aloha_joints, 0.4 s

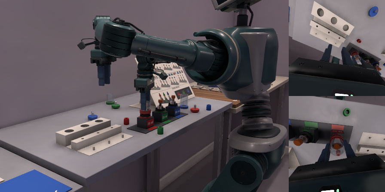R joints 85 -10 -88 82 -95 93 72, 361 141 97, 0 0 -100, -33 94 0, 41. L joints 116 65 -102 107 -77 98 -123, 420 320 217, 0 0 -100, 26 -97 0, 31. Torso joints 406. Base. Camera -346 1084 406, 59 -78 -22, -80 -60 0
[2.021, 1.137, -1.788, 1.867, -1.337, 1.703, -2.154, 0.29, 1.478, -0.166, -1.530, 1.438, -1.664, 1.617, 1.264, 0.37, 0.406, 0.000, 0.000, 0.000]

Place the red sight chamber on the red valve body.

[2.020, 1.136, -1.788, 1.865, -1.337, 1.702, -2.155, 0.29, 1.456, -0.166, -1.515, 1.440, -1.693, 1.629, 2.154, 0.28, 0.406, 0.000, 0.000, 0.000]
